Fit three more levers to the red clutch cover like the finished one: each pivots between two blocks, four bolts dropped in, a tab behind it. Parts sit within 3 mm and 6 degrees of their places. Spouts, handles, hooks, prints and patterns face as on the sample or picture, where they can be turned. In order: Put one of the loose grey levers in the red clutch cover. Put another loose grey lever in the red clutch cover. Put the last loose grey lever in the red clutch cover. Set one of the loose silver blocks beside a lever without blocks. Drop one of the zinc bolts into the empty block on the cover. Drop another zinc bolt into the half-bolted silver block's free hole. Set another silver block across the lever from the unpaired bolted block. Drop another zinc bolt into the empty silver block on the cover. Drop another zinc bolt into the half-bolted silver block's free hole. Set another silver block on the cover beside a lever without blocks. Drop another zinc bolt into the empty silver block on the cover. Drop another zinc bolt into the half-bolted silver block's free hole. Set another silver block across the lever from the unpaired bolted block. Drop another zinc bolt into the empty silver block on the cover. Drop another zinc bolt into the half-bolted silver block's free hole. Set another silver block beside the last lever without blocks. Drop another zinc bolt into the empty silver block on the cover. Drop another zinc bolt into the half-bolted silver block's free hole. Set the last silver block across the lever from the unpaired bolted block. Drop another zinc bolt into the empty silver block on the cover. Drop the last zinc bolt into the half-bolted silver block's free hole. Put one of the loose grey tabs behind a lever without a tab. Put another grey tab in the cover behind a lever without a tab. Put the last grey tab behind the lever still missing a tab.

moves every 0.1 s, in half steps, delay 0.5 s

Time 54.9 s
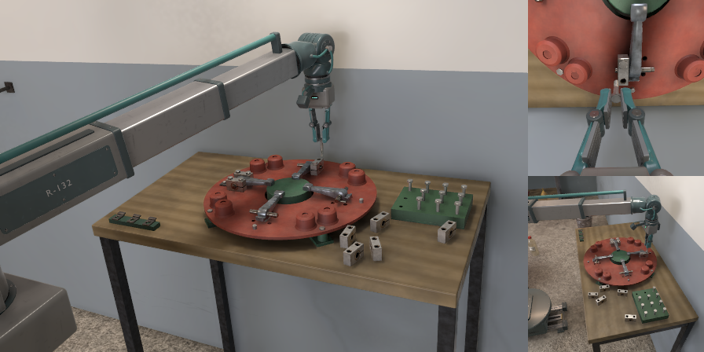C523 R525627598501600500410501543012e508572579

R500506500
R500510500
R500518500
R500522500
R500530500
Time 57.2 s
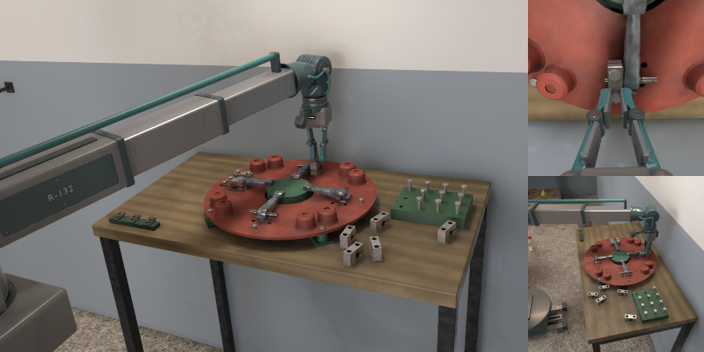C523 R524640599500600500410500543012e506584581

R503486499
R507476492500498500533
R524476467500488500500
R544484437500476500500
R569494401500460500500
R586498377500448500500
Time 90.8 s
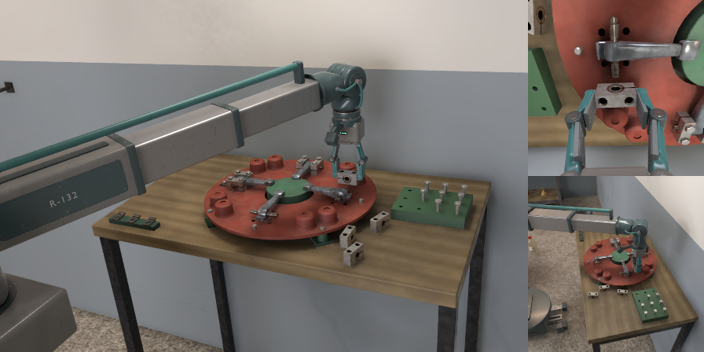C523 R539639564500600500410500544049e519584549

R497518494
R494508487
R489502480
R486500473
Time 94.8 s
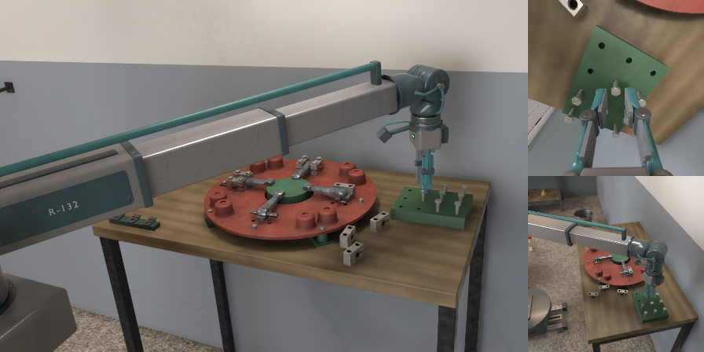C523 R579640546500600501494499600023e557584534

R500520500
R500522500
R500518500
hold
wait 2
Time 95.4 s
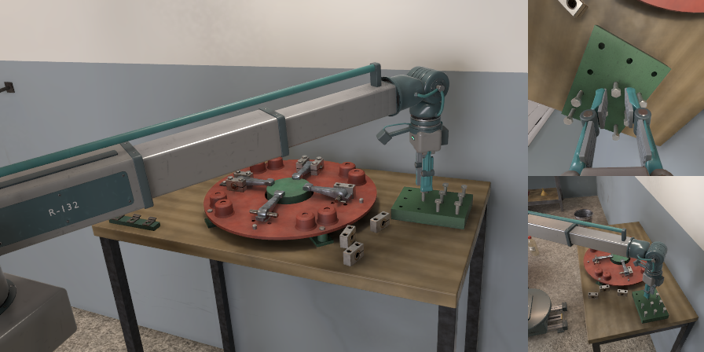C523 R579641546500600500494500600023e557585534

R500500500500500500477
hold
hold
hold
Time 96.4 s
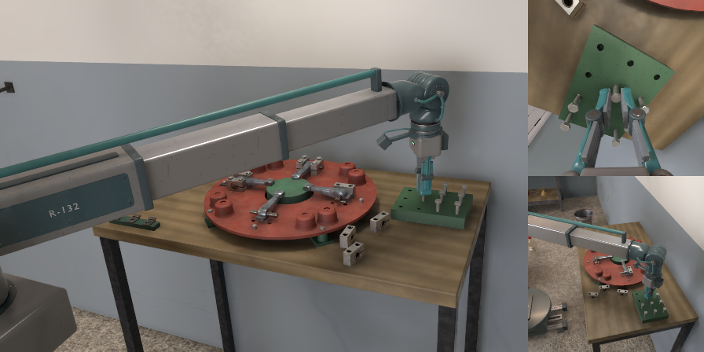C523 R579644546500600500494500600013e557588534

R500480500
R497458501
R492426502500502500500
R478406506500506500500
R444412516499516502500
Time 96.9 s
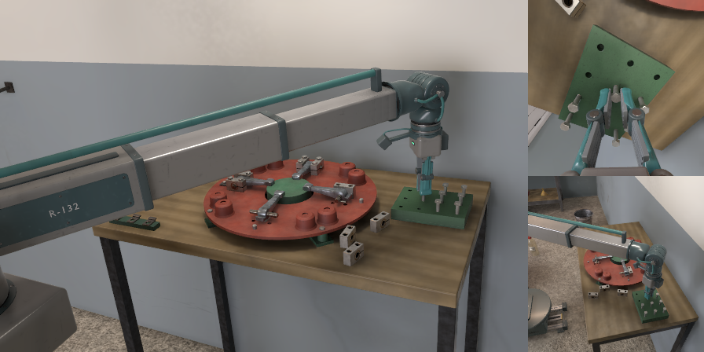C523 R579644546500600500494500600012e557588534

R407430524499528502500
R371460534500540500500
R348480539500550500500
R336494543500554500500
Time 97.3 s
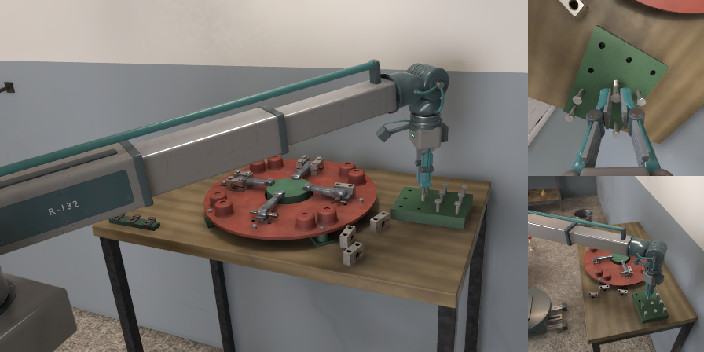C523 R579637546500600500494500600012e557583534

R336498543500554500500
R350500540500548500500
R372500532500540500500
R411508522499528502500
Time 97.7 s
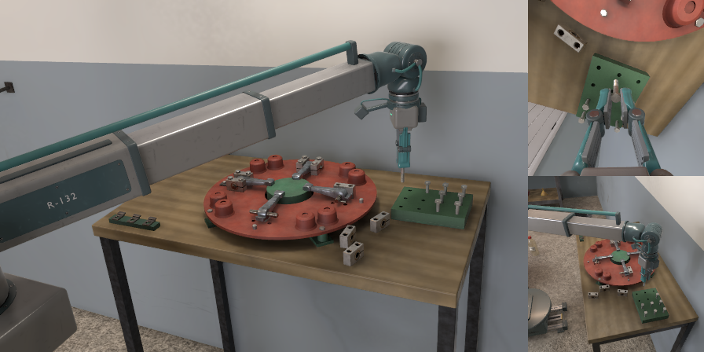C523 R565627550500600500509500600012e546573537

R448516514
hold
hold
R497504501
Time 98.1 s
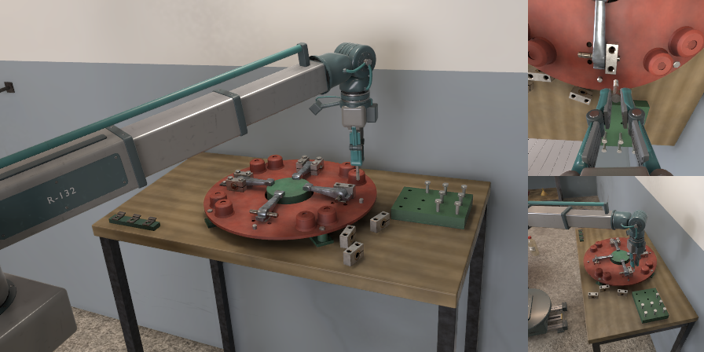C523 R541626556501600500536500593012e522572542

hold
hold
R500506500
R502510501
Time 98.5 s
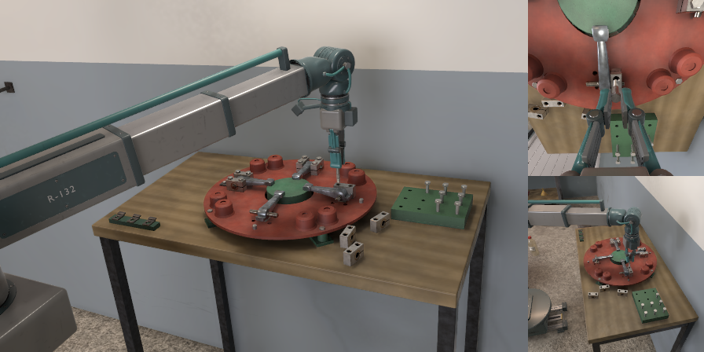C523 R532628558500600499544501590012e512574544

R502518501
R502524501
R500530500
R500536500
R500540500
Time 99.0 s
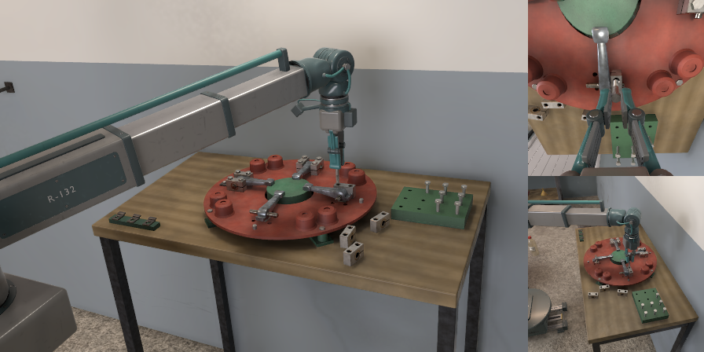C523 R532629559500600500544501590012e512574544

R500542500
R500536500
R500528500
hold
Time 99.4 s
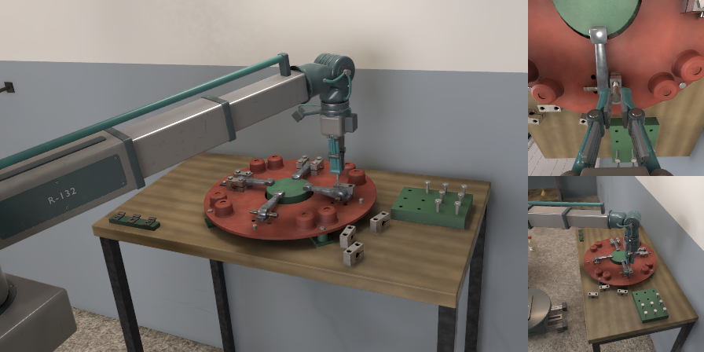C523 R532633559500600500544501590012e512577544

hold
hold
hold
R500500500500500500510
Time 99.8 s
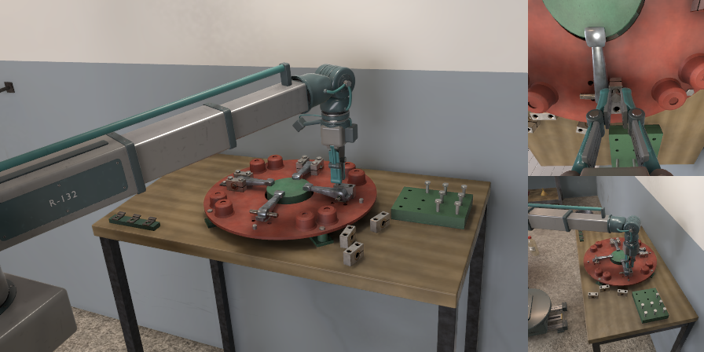C523 R532639559500600499544501590012e512583544

hold
hold
hold
hold
hold
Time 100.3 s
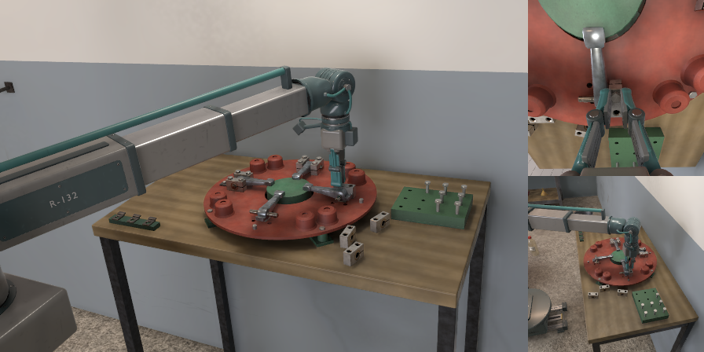C523 R532640559500600500544500590012e512584544

R503488499
R513476498500504500500
R544476496500512500500
R582484495500522500500
R626494495500536500500
R657498492500546500500
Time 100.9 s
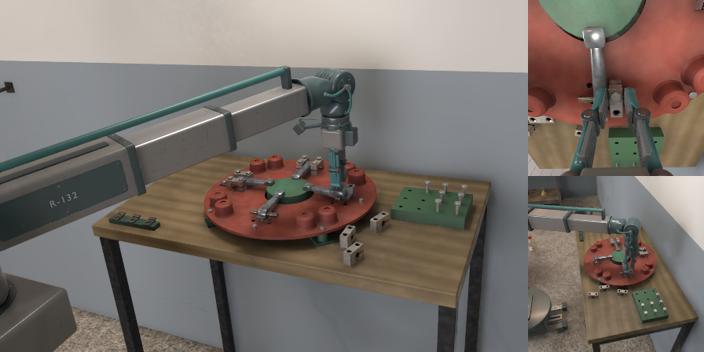C523 R532640559500600500544500590022e512584544

R677500490501554498500
R683500489501554498500
R675502489501552498500
R658504491500546500500
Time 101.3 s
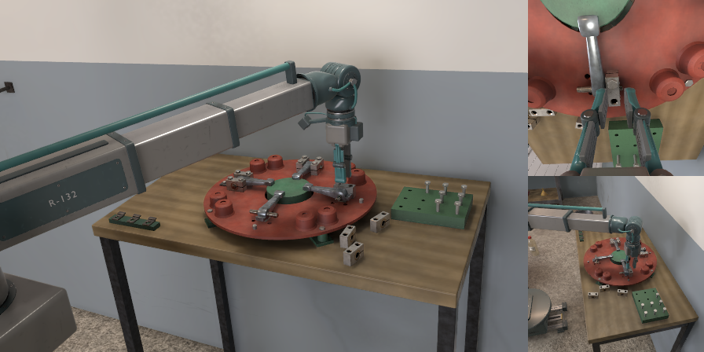C523 R537637558500600500548500588022e517582544

R617514494500532500500
R574524497500520500500
R536522498
hold
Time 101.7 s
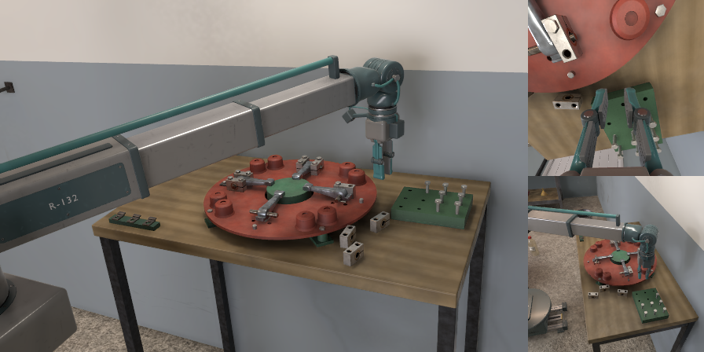C523 R562637557500600500569500572022e540581544

hold
hold
hold
R500508500
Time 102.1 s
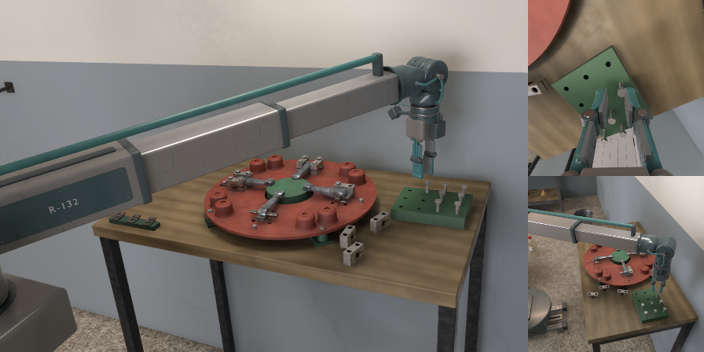C523 R582638556499600500582501557022e561583544

R500516500
R500522500
R500522500
R500516500
R498510499
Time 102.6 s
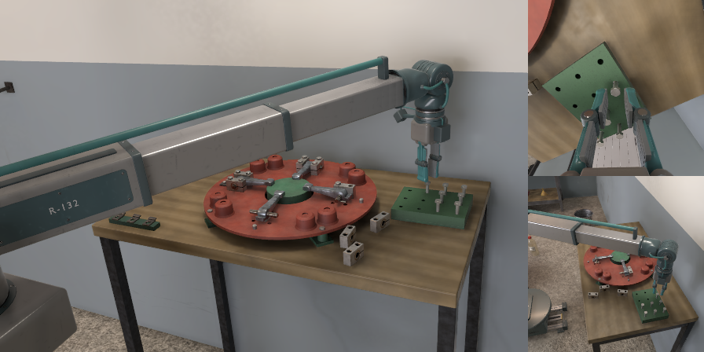C523 R584640556500600500583500556022e562584544

hold
R500502500500500500478
hold
hold
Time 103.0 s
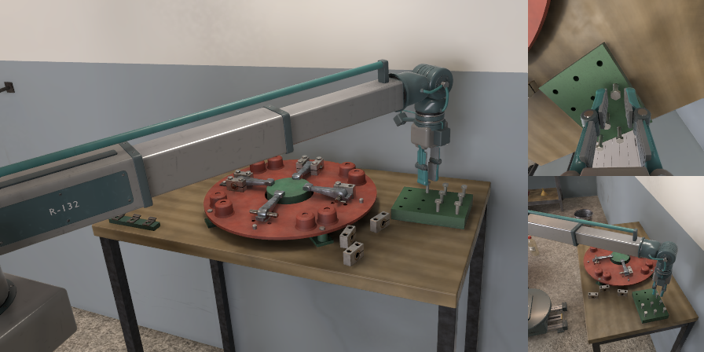C523 R584643556500600500583500556022e562586544

R500500500
hold
hold
hold
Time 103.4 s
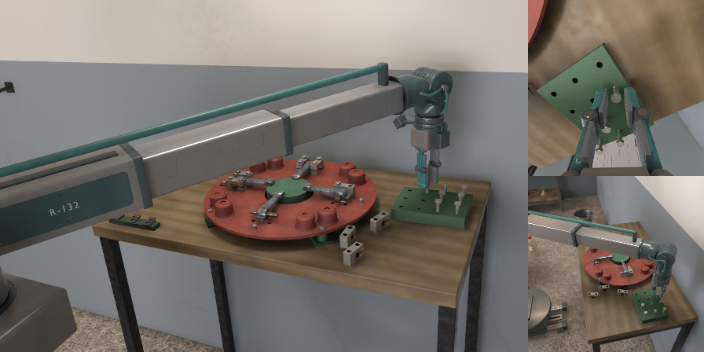C523 R584644556500600500583500556022e562588543

hold
R500482500
R498460499
R494430499
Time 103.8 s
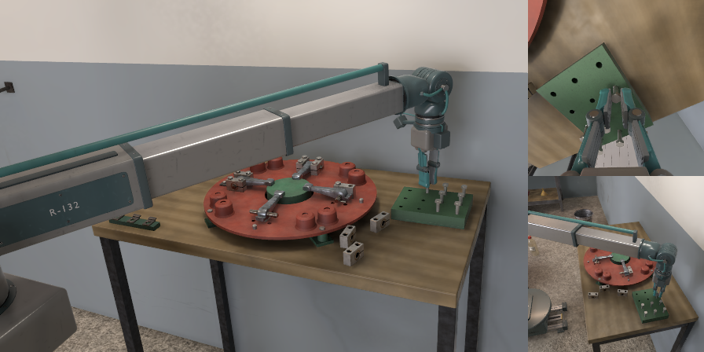C523 R584644556500600500583500556012e562588544

R482410499500496500500
R452412500500486500500
R415428499500472500500
R377456500500460500500
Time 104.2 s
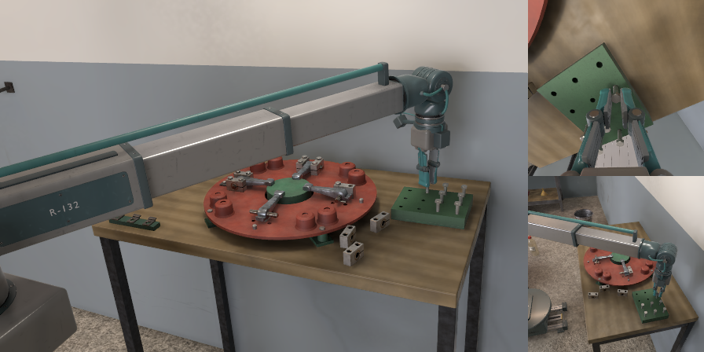C523 R584643556500600500583500556012e562587544

R352476499500450500500
R339492498500444500500
R337498497500442500500
R353500498499450502500
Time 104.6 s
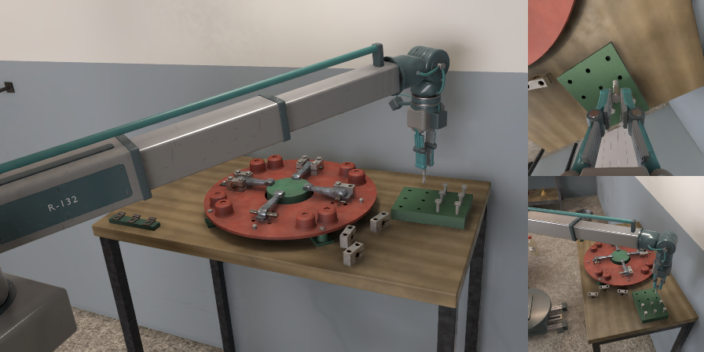C523 R580631555500600500581500558012e560577543

R376502497499460502500
R417508500499474502500
R452516500
R478514501500492500500
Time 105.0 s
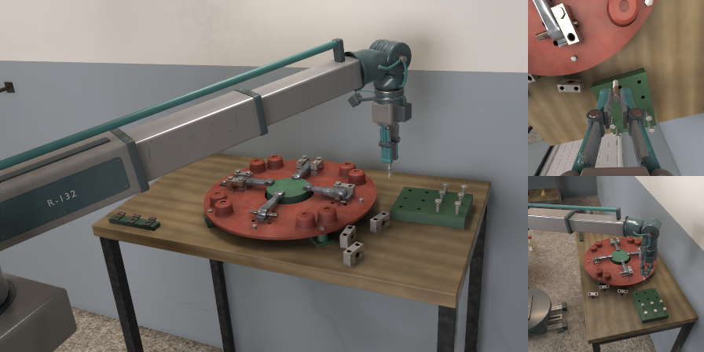C523 R558627555500600500563500577012e540572542

R493510500
hold
hold
hold
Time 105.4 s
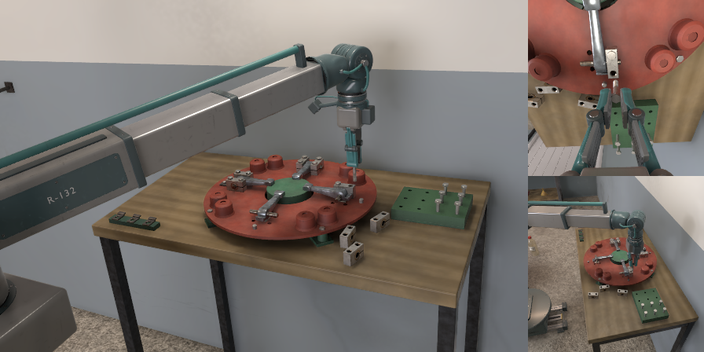C523 R540627555500600500546500589012e521573541

R500506500
R500510500
R500518500
R500524500
R500530500
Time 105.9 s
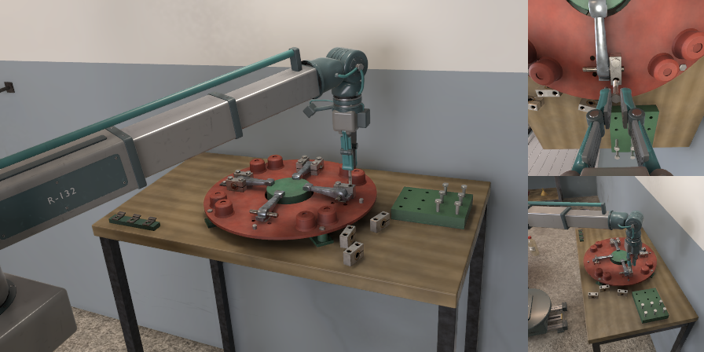C523 R539629555500600500544500590012e518574541

R500536500
R500540500
R500540500
R500536500
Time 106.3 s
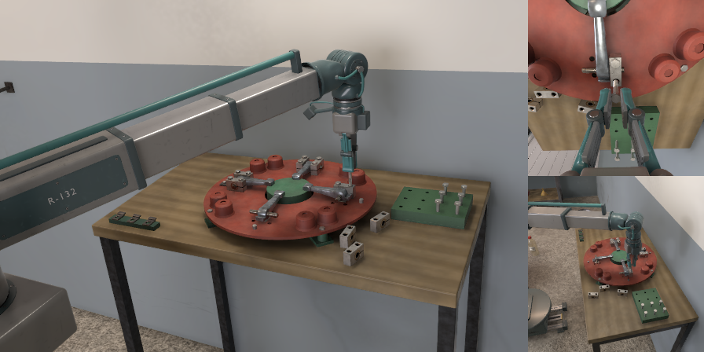C523 R539630555500600500544500590012e518575541

R500528500
hold
R500508500
hold
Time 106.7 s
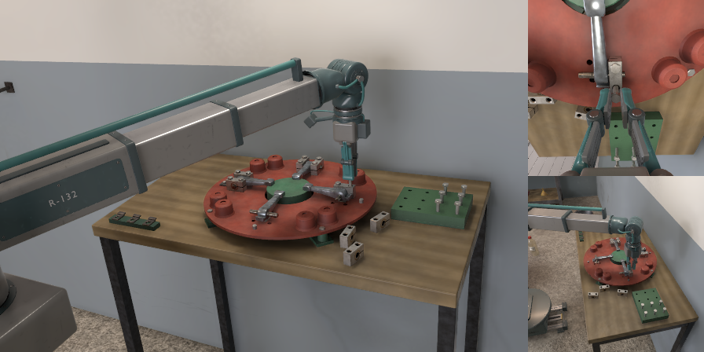C523 R539636555500600500544500590012e518580541

hold
hold
R500500500500500500510
hold
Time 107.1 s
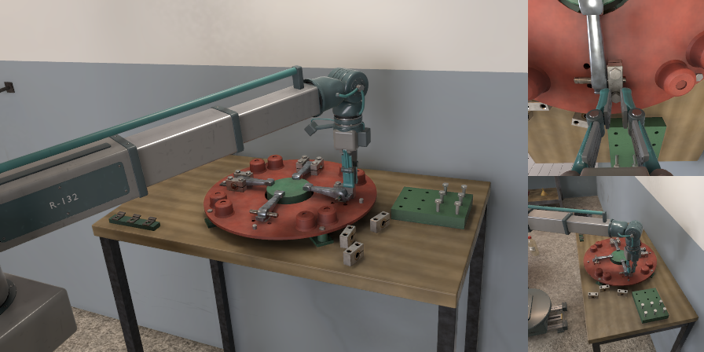C523 R539640555500600500544500590012e518584541

hold
hold
hold
hold
R500488500
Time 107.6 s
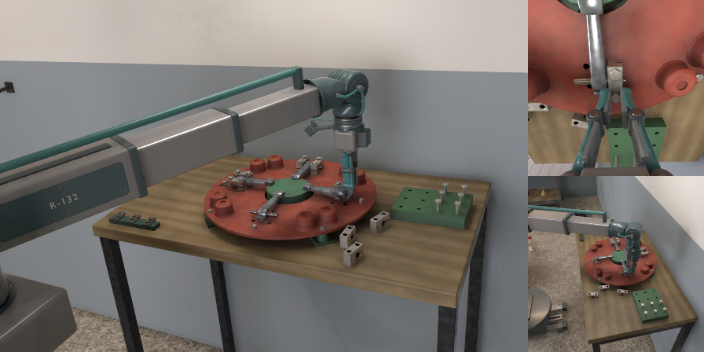C523 R539640555500600500544500590013e518584541

R503478495500502500535
R511476477500510500500
R523482453500520500500
R540496419500534500500
R553508394500544500500
R555528386500546500500
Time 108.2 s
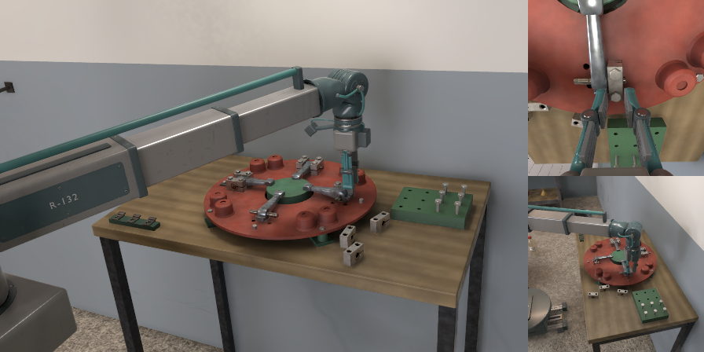C523 R539640555500600500544500590022e518584541

R551546398500542500500
R536554426500530500500
R522548455500518500500
R510532478
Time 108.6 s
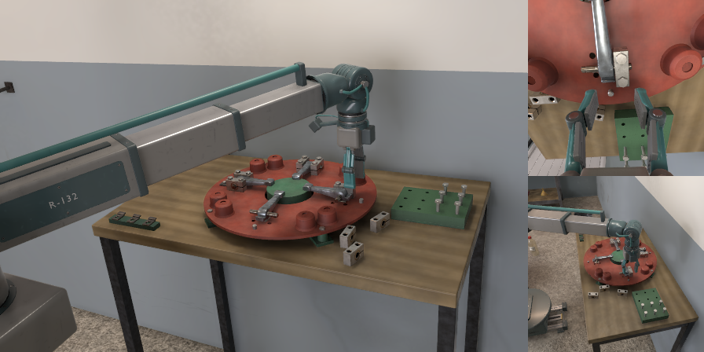C523 R541637550500600500551500586054e520582536

hold
hold
hold
hold
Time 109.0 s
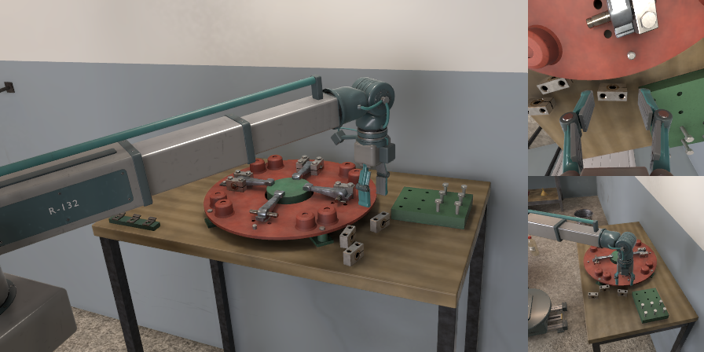C523 R549642534500600500569500572057e527586522

R499506502
R499514502
R500526500
R500534500
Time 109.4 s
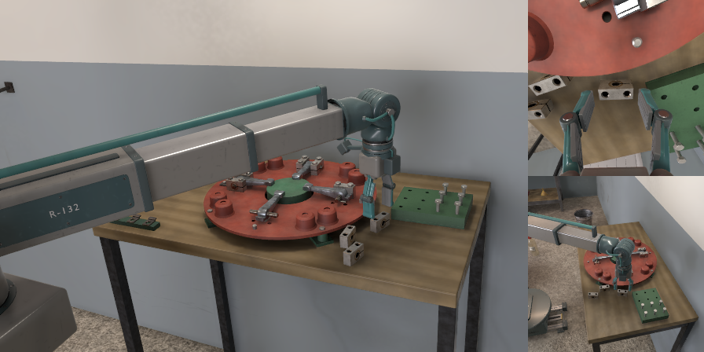C523 R551646531500600500572500570057e528590519

R500534500
R500530500
hold
hold
hold
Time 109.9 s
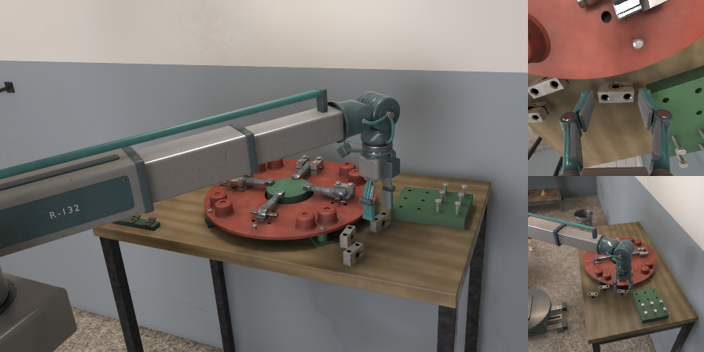C523 R550649531500600500572500570057e528591520

R500500500500500500481
hold
hold
hold
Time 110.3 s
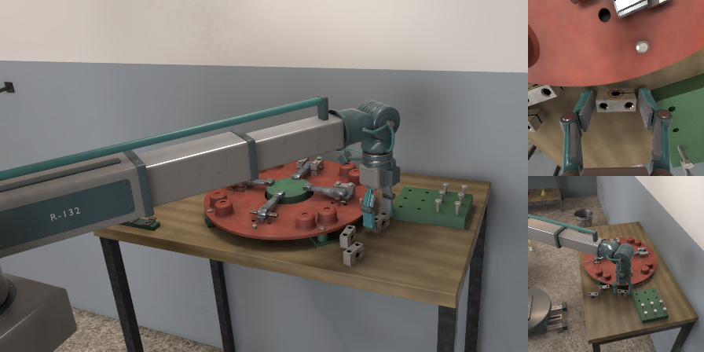C523 R550653531500600500572500570057e528596520

hold
hold
hold
hold
R500480500
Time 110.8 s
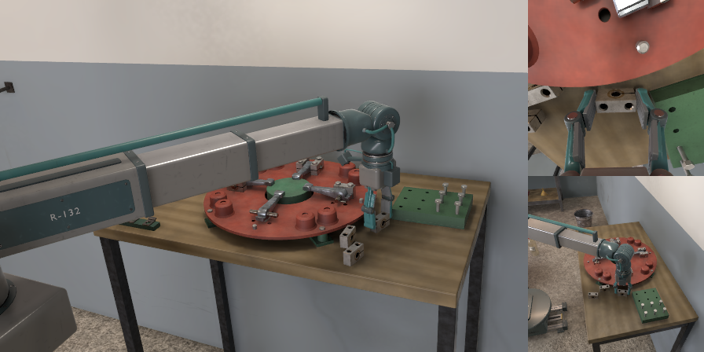C523 R550653531500600500572500570049e528596520

R500456500
R497422501500492500500
R494400503500480500500
R485402505500454500500
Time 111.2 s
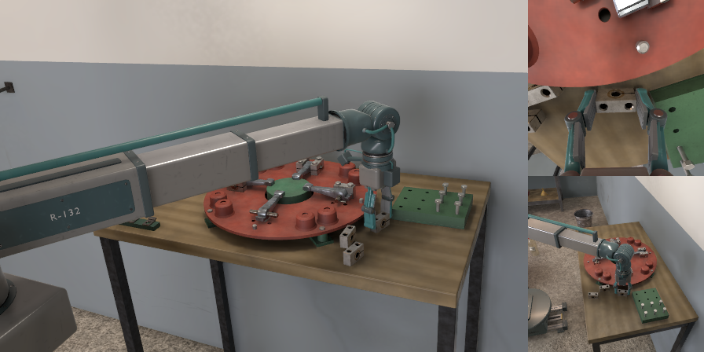C523 R550653531500600500572500570049e528596520

R476418509500428500500
R464448514500402500500
R455474518500386500500
R443490522500378500500
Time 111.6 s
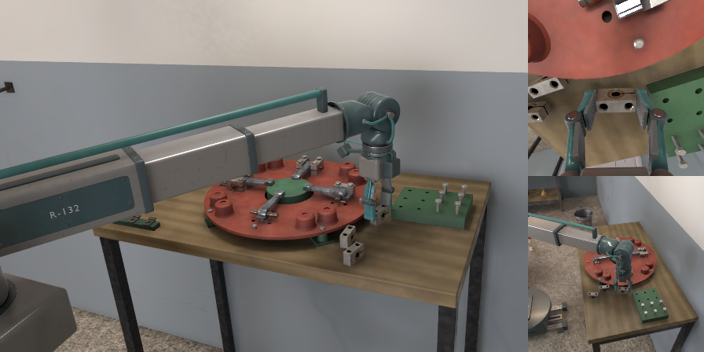C523 R550646531500600500570500571049e528591520

R435496524500376500500
R431498527500374500500
R431498527500374500500
R438500524500374500500
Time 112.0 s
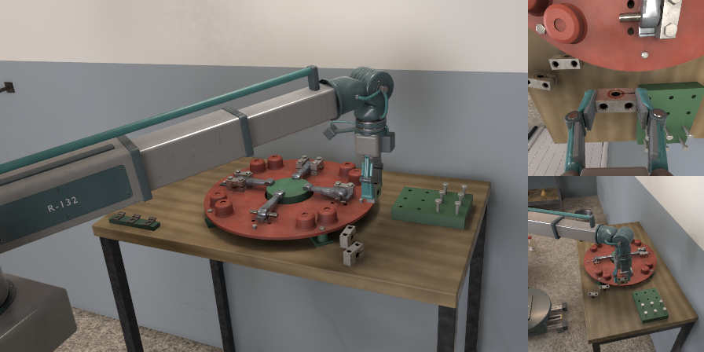C523 R547634533500600500539500592049e525580521

R446500522500376500500
R458508517500388500500
R470516512500406500500
R480528507500436500500
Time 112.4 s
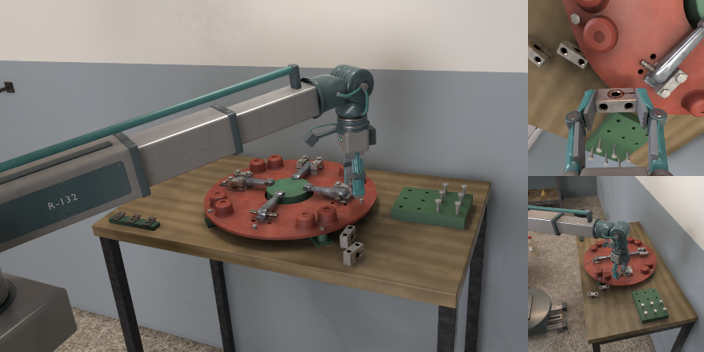C523 R537634536500600500475500597049e517579523

R488534505500462500500
R495528501
hold
hold
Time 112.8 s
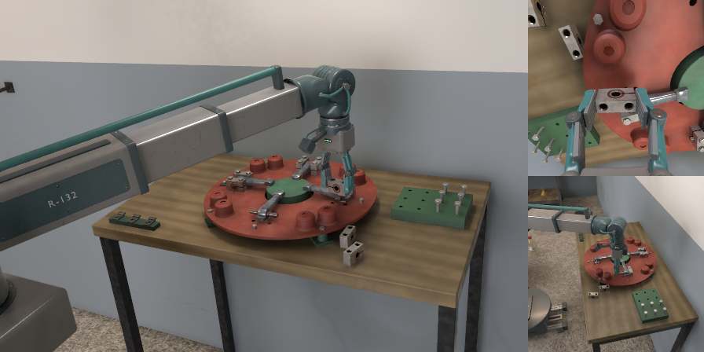C523 R529634540500600500423500563049e508579526

hold
hold
R500508500
R498516499
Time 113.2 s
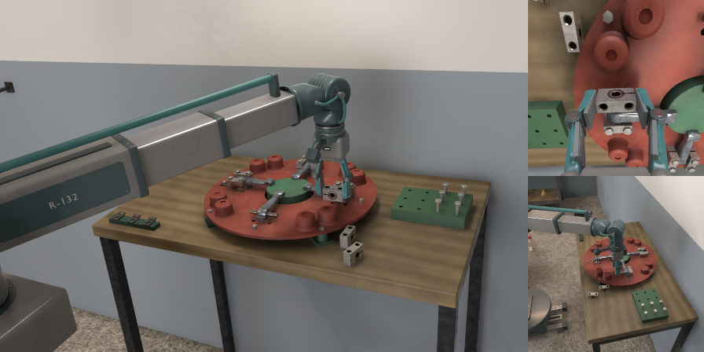C523 R527639540500600500411500545049e506583527

R498528499
R500532500
R501526503
R505516507
R507508516
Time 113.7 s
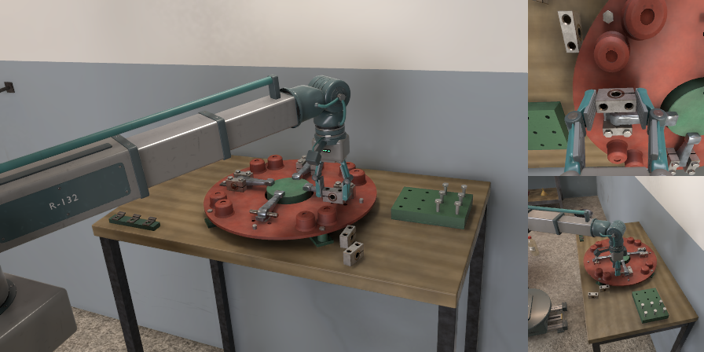C523 R527640540500600500410500544049e506584527

R512502523
R513500529
R515500530
R513500526
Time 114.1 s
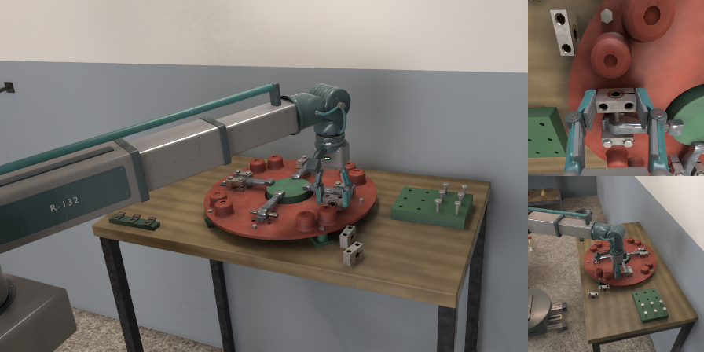C523 R527644540500600500410500544049e506588527

R509500519
R507500511
hold
hold
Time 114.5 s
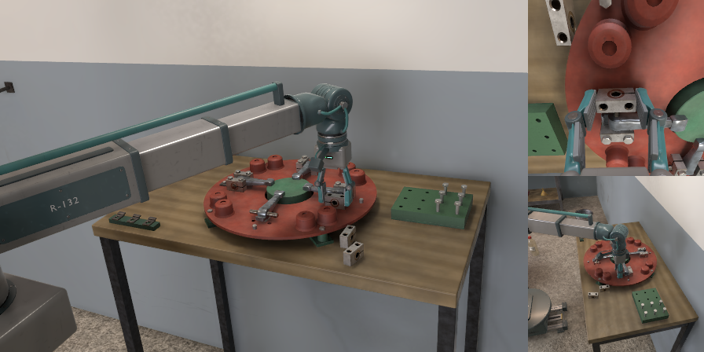C523 R528645544500600500410500544049e507589529

hold
R500500500500500500510
hold
hold
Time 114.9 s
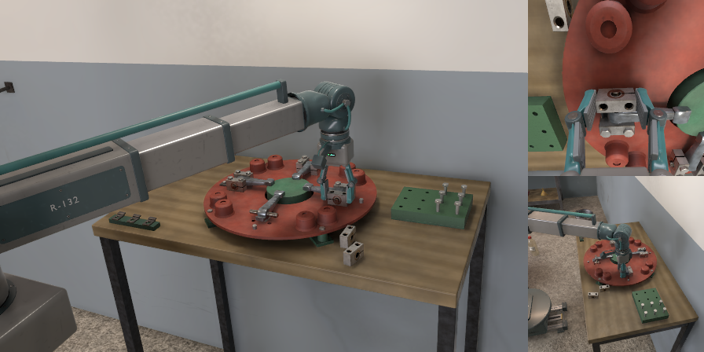C523 R530645547500600500410500544049e509588533

hold
hold
hold
hold
hold
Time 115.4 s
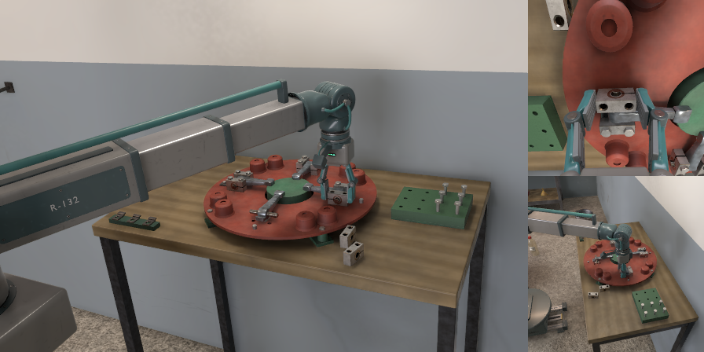C523 R530645547500600500410500544054e509589533

R500480500
R503462499500500500464
R515452497500508500500
R536456491500518500500
R577468480500540500500
R614482467500562500500
R645494457500582500500
